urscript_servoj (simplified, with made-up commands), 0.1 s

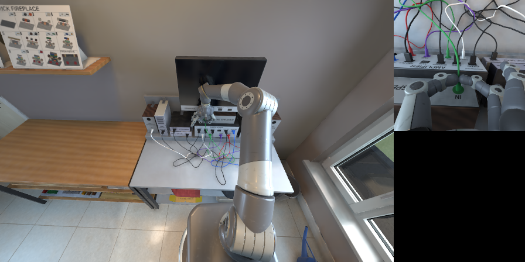R joints 16 53 37 74 -56 71 -78, 741 62 227, 8 -2 -100, 9 100 -2, 0, tips 0 -14 159, 30 98 174, 0 9 162, -30 98 175. Torso joints 812. Base. Camera 15 154 921, 68 -3 -73, -4 -100 0
servoj([0.2782, 0.9218, 0.6526, 1.2970, -0.9732, 1.2379, -1.3634])
rq_move(255)
set_thumb([0.000, -0.014, 0.159])
set_index([0.030, 0.098, 0.174])
set_middle([0.000, 0.009, 0.162])
set_ring([-0.030, 0.098, 0.175])
set_torso([0.812])
set_base([0.000, 0.000, 0.0000])

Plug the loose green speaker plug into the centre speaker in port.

servoj([0.2749, 0.9282, 0.6516, 1.2756, -0.9762, 1.2424, -1.3805])
set_thumb([0.000, -0.016, 0.157])
set_index([0.030, 0.114, 0.164])
set_middle([0.000, 0.012, 0.159])
set_ring([-0.030, 0.116, 0.164])
set_base([0.000, 0.000, -0.0001])
